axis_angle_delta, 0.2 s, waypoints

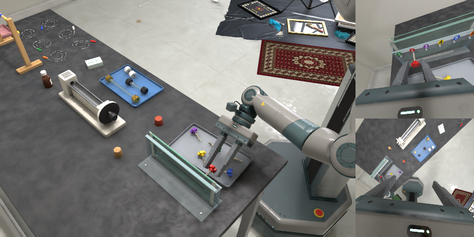R 674 48 583, 0 0 -100, 0 -100 0, 128. L 476 432 77, 45 65 -62, 75 -64 -13, 39. Camera 507 1005 888, 10 -69 -72, -99 -12 -1

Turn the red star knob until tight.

right position: 0.1 0.0 -0.1
left position: -0.1 -0.3 -0.1; rotation: 0.18 -0.98 -0.13 22.9; gripper: 3.8
